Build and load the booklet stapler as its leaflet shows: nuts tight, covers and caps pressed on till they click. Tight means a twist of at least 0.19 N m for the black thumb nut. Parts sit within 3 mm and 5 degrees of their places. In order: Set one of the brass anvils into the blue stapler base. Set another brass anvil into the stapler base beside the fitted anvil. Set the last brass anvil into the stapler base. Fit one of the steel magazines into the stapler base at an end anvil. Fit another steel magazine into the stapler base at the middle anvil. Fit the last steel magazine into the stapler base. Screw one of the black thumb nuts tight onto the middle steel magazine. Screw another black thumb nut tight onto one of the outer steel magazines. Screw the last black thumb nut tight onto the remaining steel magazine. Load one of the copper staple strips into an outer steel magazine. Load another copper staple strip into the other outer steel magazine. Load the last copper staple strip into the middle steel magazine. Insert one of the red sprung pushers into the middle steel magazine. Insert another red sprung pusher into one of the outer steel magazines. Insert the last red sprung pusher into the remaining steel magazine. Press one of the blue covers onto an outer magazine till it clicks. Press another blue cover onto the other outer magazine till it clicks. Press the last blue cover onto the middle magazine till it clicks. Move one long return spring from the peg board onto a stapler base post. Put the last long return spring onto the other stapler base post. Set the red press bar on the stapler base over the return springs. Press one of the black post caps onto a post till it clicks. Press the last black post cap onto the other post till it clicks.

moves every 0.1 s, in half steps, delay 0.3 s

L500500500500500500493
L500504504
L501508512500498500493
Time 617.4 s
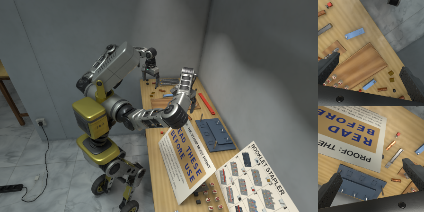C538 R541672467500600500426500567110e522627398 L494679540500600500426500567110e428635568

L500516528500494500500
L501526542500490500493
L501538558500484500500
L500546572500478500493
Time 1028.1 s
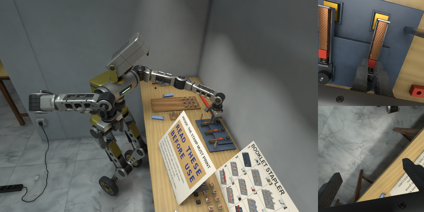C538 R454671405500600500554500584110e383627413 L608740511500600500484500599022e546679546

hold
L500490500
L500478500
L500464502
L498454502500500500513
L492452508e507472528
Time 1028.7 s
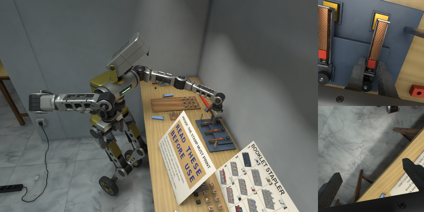C538 R454671405500600500554500584110e383627413 L608739511500600500484500599022e546679547

L486458516
L477464525
L471470533
L463474543
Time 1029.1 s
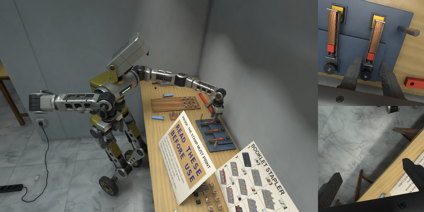C538 R454671405500600500554500584110e383626413 L608730511500600500484500599035e547674551

L455478551500498500500
L447484561
L438490569500498502500
L430494576500498502500e466492603
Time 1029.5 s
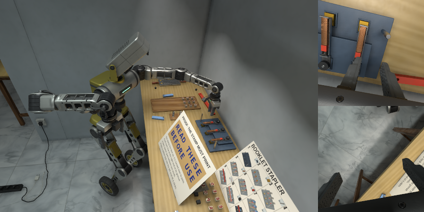C538 R454671405500600500554500584110e383626413 L601723519500600500484500599035e548672567

L426498582500496502500
L422498588
L422500590500496502500
L420502590
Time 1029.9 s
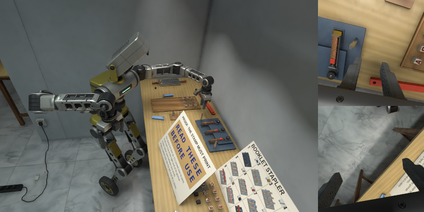C538 R454671405500600500554500584110e383626413 L588720533501600500483500598035e542671589

L420502590500498502500
L422500588500496502500
L422500588
L422502590500498502500
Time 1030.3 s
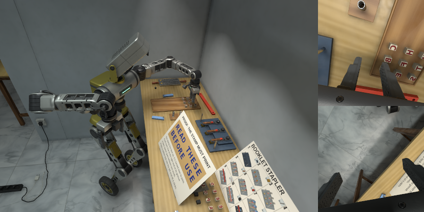C538 R454671405500600500554500584110e383627413 L571720553501600500480500598035e527670611

L422502588500496502500e389494552
L426504582e387494539
L432508576e393492526
L440512569502498502500e402494518
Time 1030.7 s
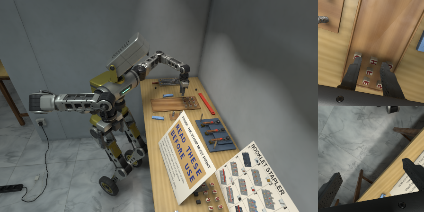C538 R454671405500600500554500584110e383627413 L553720573501600500478501597035e505667627

L449514559
L455520551500498500500
L463526543
L471532533
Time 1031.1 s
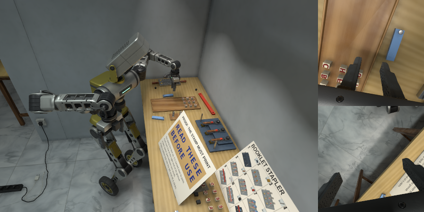C538 R454671405500600500554500584110e383626413 L538722590500600500476500597035e481666634

L479536524
L488530514
L494522506e494506500
L498512502
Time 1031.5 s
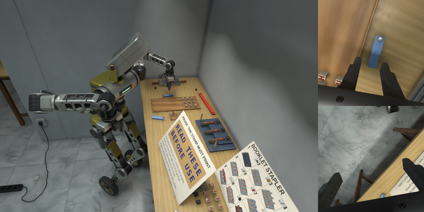C538 R454671405500600500554500584110e383626413 L530728599500600500475500597035e466665634

hold
hold
L506510502500500500503
L510522504
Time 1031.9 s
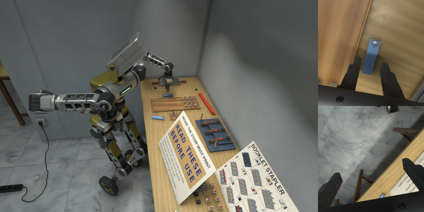C538 R454671405500600500554500584110e383627413 L528733601500600500475500597035e464665633

L512538506
L512550506
L508552504e524510501
L502548502e518510500
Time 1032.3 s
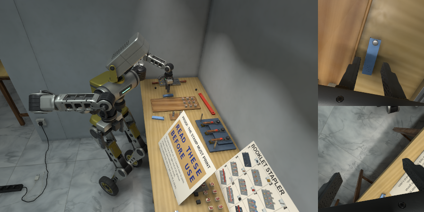C538 R454671405500600500554500584110e383627413 L529735602500600500475500597038e466665634

L500534500500500500500e514504500
L500522500e510502500
L500512500e504504500
hold
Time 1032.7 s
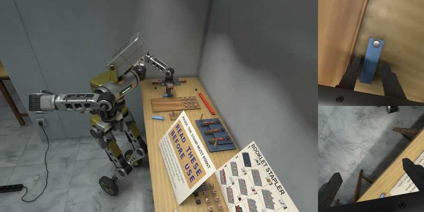C538 R454671405500600500554500584110e383626413 L531746603500600500475500597038e470667634

hold
L500500500500500500493
hold
L500500500500500500493
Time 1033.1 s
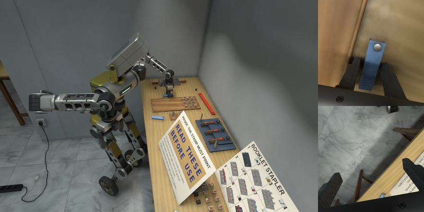C538 R454671405500600500554500584110e383626413 L531749603500600500475500597038e472667634

hold
L500500500500500500493
hold
hold
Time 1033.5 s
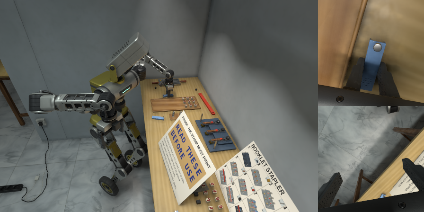C538 R454671405500600500554500584110e383626413 L531749603500600500475500597025e472667634

hold
L500488500
L500474500
L500456498
L502440494
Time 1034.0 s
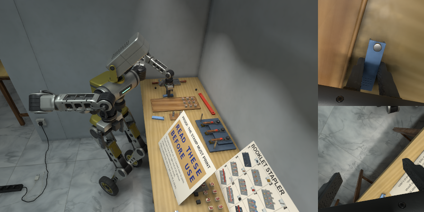C538 R454671405500600500554500584110e383626413 L531749603500600500475500597024e472667634

L506430490e490500500
L510428486e500506500
L516430480
L521436474500502500500
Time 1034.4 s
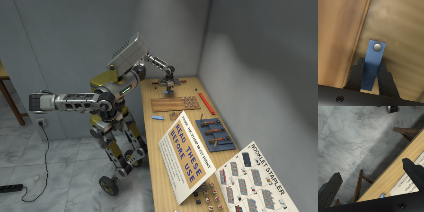C538 R454671405500600500554500584110e383626413 L531738602500600500475500597024e469665634

L525446469
L527456465
L531462459
L537468453500502500500
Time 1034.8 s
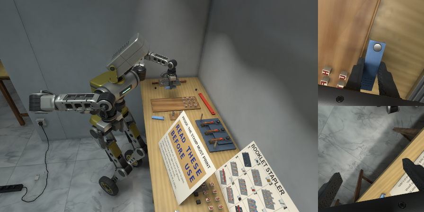C538 R454671405500600500554500584110e383627413 L535723597500600500476500597024e472666634

L539474449
L541482447
L545488439
L552492431500502500500
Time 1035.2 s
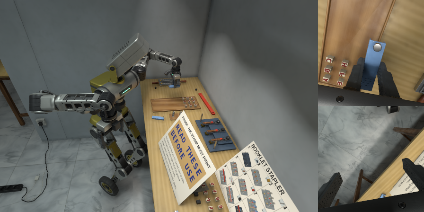C538 R454671405500600500554500584110e383627413 L542715587500600500476500597024e484666633

L562496419
L572500408500502500500
L574502402e608514426
L576500400500502498500e598508418
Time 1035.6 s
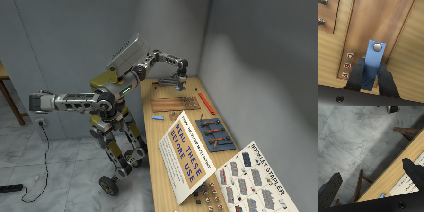C538 R454671405500600500554500584110e383627413 L553712573500600500477500597024e503667628

L576500400500504498500e588506410
L576500400e578506404
L572502406e564504403
L566502413498502498500e550504407
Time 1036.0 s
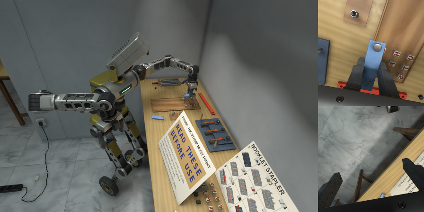C538 R454671405500600500554500584110e383626413 L569712551499600501479499598024e527670612

L560506423e538498417
L554512433500502498500
L549516441
L545522445500502498500
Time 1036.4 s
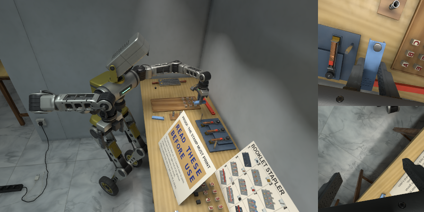C538 R454671405500600500554500584110e383627413 L584713531499600500480500598024e541671590

L539530451
L535536459
L531542467
L525548473
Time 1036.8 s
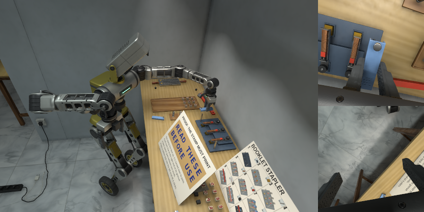C538 R454671405500600500554500584110e383627413 L595717518499600501481499598024e547671572

L516552482500502498500
L510550490
L506540496
L502528498
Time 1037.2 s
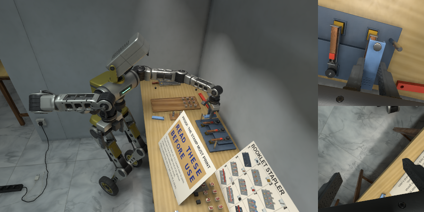C538 R454671405500600500554500584110e383627413 L600727510499600501482499598024e548674560

L500514500
L500504500
hold
hold
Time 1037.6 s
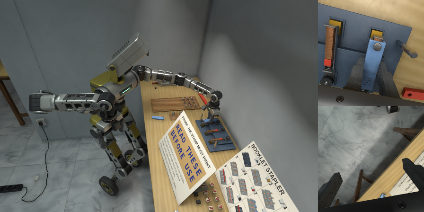C538 R454671405500600500554500584110e383627413 L601735509500600501482499598024e547678557

L498502502498502500500
L496506502498506500500
L496510502
L498510500
L500510500
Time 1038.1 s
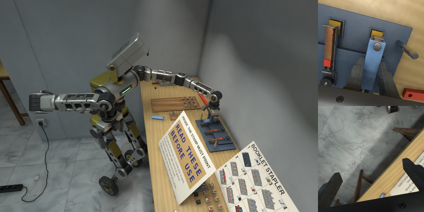C538 R454671405500600500554500584110e383627413 L601735509500600500483500599024e547679557

L500510500
hold
L500502500
hold
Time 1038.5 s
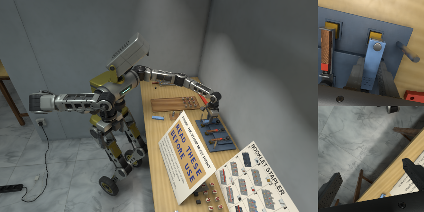C538 R454671405500600500554500584110e383627413 L601738510500600500485500599024e547680558

hold
L500506500
L500512500
L500516500
L500518500
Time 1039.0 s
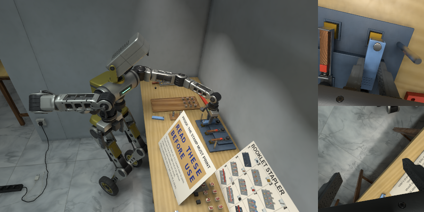C538 R454671405500600500554500584110e383627413 L601739510500600500485500599024e547680558

L500522500
L500526500
L500526502
hold
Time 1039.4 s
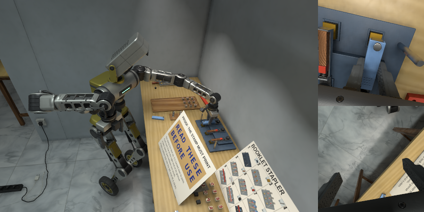C538 R453671405500600500554500584110e383627413 L601740510500600499485501599024e547681558

hold
L500514500
L500504500
L500498500
L500496500
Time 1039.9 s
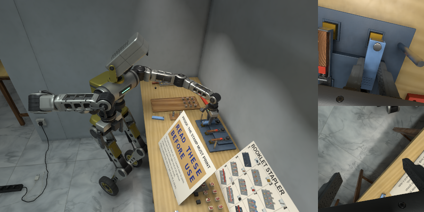C538 R453671405500600500554500584110e383627413 L601740509500600500485500599024e547681557

L500494500
hold
hold
L500494500500500500510
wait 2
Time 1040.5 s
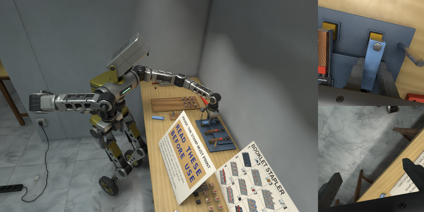C538 R454671405500600500554500584110e383627413 L601740510500600500485500599024e547681558

hold
hold
hold
L500506500
L500508500500500500493
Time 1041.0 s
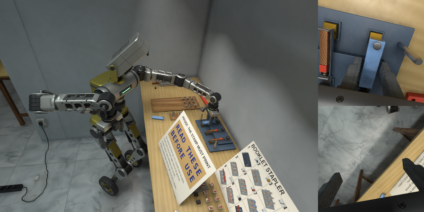C538 R454671405500600500554500584110e383627413 L601739510500600500485500599034e547681558

hold
L500502500500500500493
hold
hold
hold
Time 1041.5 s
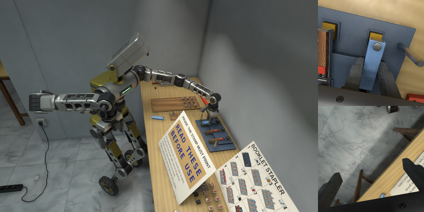C538 R454671405500600500554500584110e383627413 L601740510500600500485500599027e547681558

L500508500500500500493
L500516500500500500504e500500498
L500524500
L500530500
hold
L500532502
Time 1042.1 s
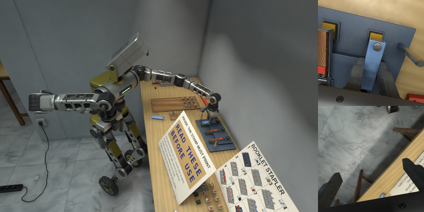C538 R454671405500600500554500584110e383626413 L601740510500600500485500599024e547681557

hold
hold
hold
hold
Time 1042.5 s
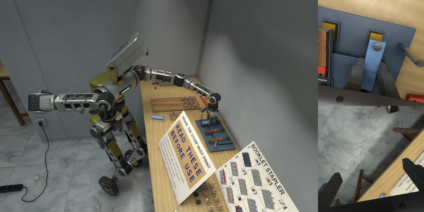C538 R453671405500600500554500584110e383627413 L601740510500600499485501599024e547681557

L500518500
L500506500
L500500500
L500498500
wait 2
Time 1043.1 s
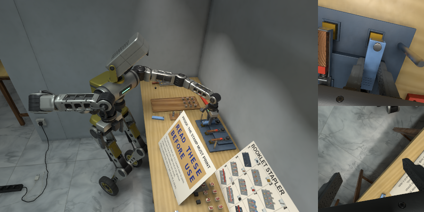C538 R454671405500600500554500584110e383627413 L601740510500600500485500599024e547681558

hold
hold
hold
L500496500500500500510
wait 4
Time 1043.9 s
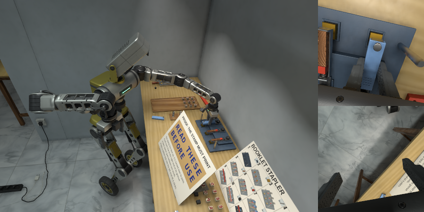C538 R454671405500600500554500584110e383627413 L601740510500600499485501599027e547681558

hold
L500492502
L500480500
L500462500
L500452500
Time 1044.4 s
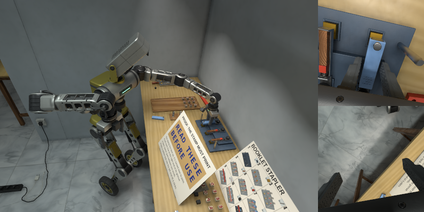C538 R454671405500600500554500584110e383627413 L601739510500600500485500599034e547680558

L500460502
L500474500
L500486500
hold
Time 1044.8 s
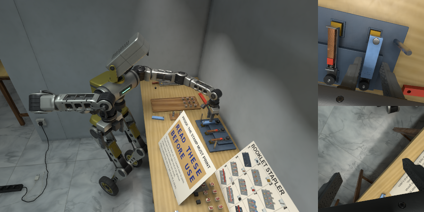C538 R454671405500600500554500584110e383627413 L601731510500600499485501599034e548677559

hold
B500500501
B500500509
B500500524
B500500541
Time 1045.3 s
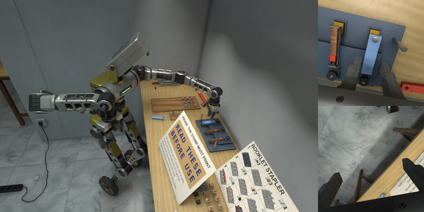C538 R454671405500600500554500584110e383627413 L601728510500600500485501599034e548676559

R502500502 L502502504 B500500554
B500500562
R502500500 L500500502 B500500565
B500500563
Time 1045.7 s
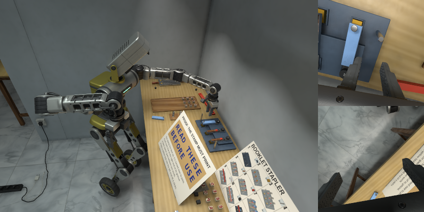C538 R464671408500600500546500589110e390627410 L601728525500600500476500597034e545676567

B500500555
B500500543
R498500499 L499500497 B500500528
L500500496 B500500512
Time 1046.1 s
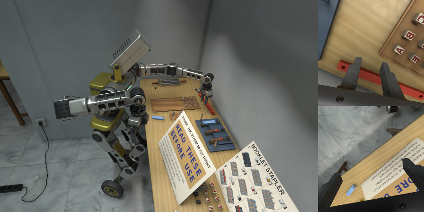C538 R486671416500600500528500596110e413626404 L597728558500600500457501590034e533676588

hold
R499500497
hold
L500500500
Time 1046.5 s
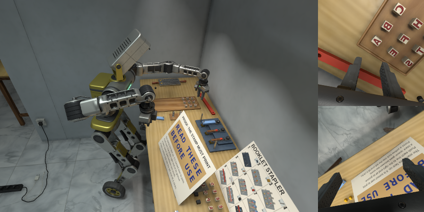C538 R493671420500600500521500598110e424626403 L593729569500600499451501587034e526676597

hold
hold
L493500497500506500515
L483500493500512500500
L471500486500522500500
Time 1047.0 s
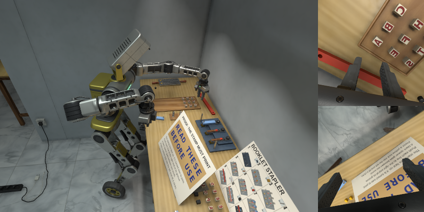C538 R492671420500600500521500598110e423627402 L594728569500600500451500587034e527676596

L459500479500536500500
L446500472500552500500
L441500470500564500500
L440502472500572500500
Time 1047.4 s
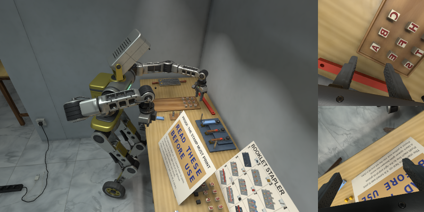C538 R492671420500600500521500598110e423627402 L589728566501600500463500593049e525676600

L442500473499574502500
L446500472501574503500e491492516
L448500473502574501500
L450500474500574500500
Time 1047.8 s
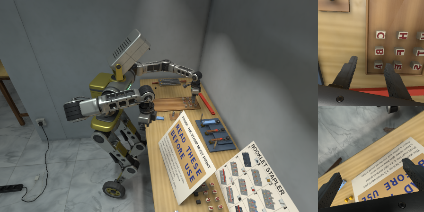C538 R492671420500600500521500598110e423627402 L576729560501600500513500599049e522678607

L451500476499574502500
L453500477499574502500
L455500478500576500500
L455500478500576500500
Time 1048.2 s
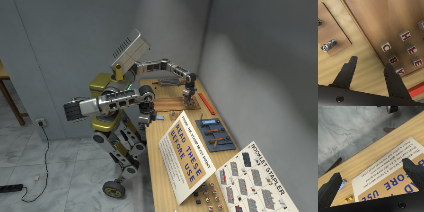C538 R492671420500600500521500598110e423626402 L564729554501600500565500576049e520677610

L456500476500574500500
L456502476500574500500
L453502477502576501500e503492497
L453500477502576501500
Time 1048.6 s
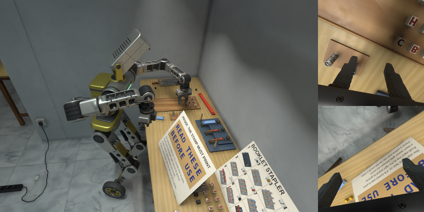C538 R492671420500600500521500598110e423626402 L554728549501600500596500528049e519678612

L456498476499574502500
L453500477499574502500
L451500476500574500500
L450500474500574500500
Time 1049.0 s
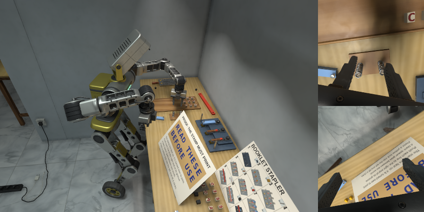C538 R492671420500600500521500598110e423627403 L544728544501600500596499471049e519677612

L450502474500574500500
L446504472500576500500
L443504471499576502500
L441504470499572502500e514498471
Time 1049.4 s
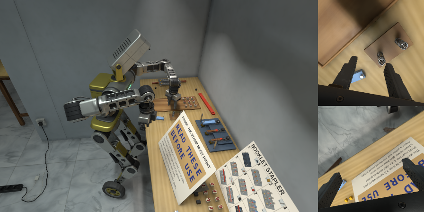C538 R492671420500600500521500598110e423627403 L533729538500600500565500424049e520678610

L438506471500566500500
L445508472500556500500
L453512477500542500500
L469514486500524500500
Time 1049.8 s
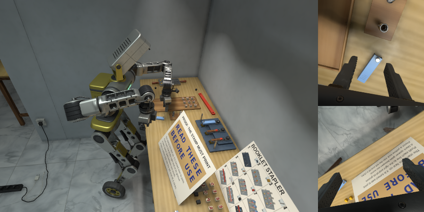C538 R492671420500600500521500598110e423627403 L521729532500600500513500401049e523679605

L484514491500510500500
L493508495499504502500
hold
hold
